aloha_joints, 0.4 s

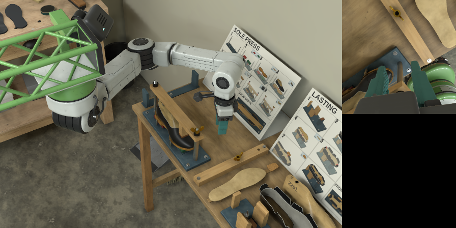R joints -38 83 83 96 -84 -98 -32, 796 -92 201, 0 0 -100, -42 -91 0, 37. Torso joints 423. Base. Camera 112 -933 1302, 36 62 -70, 87 -50 0
[-0.663, 1.456, 1.451, 1.679, -1.470, -1.706, -0.566, 0.40, 0.423, 0.000, 0.000, 0.000]

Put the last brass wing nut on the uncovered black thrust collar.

[-0.538, 1.415, 1.481, 1.467, -1.405, -1.641, -0.775, 0.40, 0.423, 0.000, 0.000, 0.000]
